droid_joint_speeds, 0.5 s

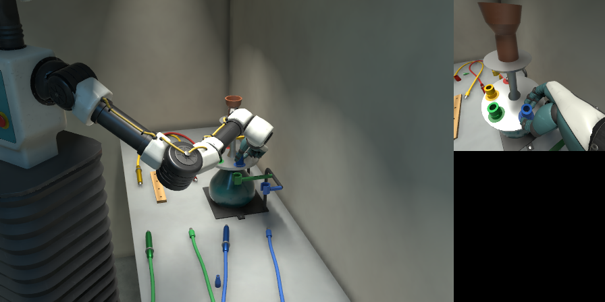R joints 6 58 92 85 -58 9, 475 -424 225, 1 54 -84, 100 -4 -1, 27, tips 15 26 124, 24 67 125, 7 68 126, -10 41 65, -21 40 59. Torso joints 432. Base. Camera -749 -1050 922, 78 44 -44, 49 -87 1

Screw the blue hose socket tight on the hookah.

[1.07, -0.50, -1.16, -0.22, -1.32, -1.37, 0.72, 0.000, 0.000, 0.000, 0.000, 0.000, 0.000, 0.000, 0.000, 0.000, 0.000, -0.002, 0.001, 0.001, -0.001, 0.002, 0.000, 0.000, 0.000, 0.000]
